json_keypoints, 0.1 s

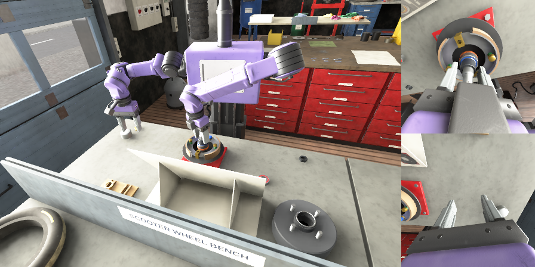R 361 -368 173, 1 0 -100, 10 -99 0, 59. L 318 -64 120, -12 9 -99, -62 -78 0, 49. Base. Camera 1023 128 672, -78 -22 -59, -22 97 -7
{"right": {"points": [360.5, -367.9, 292.7, 357.2, -328.2, 172.8, 365.4, -406.8, 172.7]}, "left": {"points": [332.4, -75.0, 238.9, 296.8, -90.7, 120.2, 339.9, -36.7, 120.3]}, "base": [0.0, 0.0, 0.000]}

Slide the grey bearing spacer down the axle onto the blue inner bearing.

{"right": {"points": [335.4, -402.2, 292.5, 331.7, -363.1, 172.4, 339.9, -441.7, 172.5]}, "left": {"points": [331.8, -74.3, 289.6, 296.8, -89.9, 170.7, 339.9, -36.1, 171.0]}, "base": [-0.2, 0.0, 0.000]}
